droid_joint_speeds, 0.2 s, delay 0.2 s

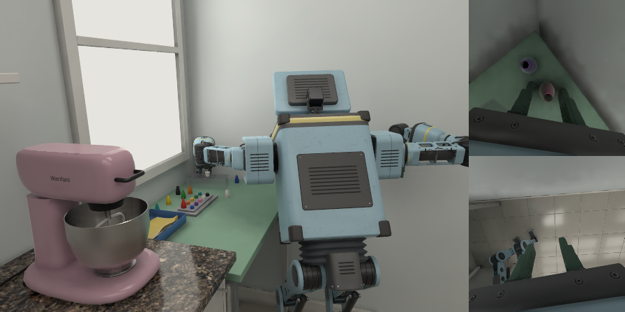R joints 118 109 -76 142 100 -97 48, 262 -434 116, 0 0 -100, -25 -97 0, 42. L joints 114 43 -87 48 82 -71 22, 694 477 17, 25 7 -97, 27 -96 0, 42. Torso joints 361. Base. Camera -1231 402 609, 97 -5 -24, -6 -100 -3

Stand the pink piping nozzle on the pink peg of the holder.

[0.00, 0.00, 0.00, 0.00, 0.00, 0.00, 0.00, 0.62, 0.00, 0.00, 0.00, 0.00, 0.00, 0.00, 0.00, 0.64, 0.000, 0.000, 0.000, 0.00]
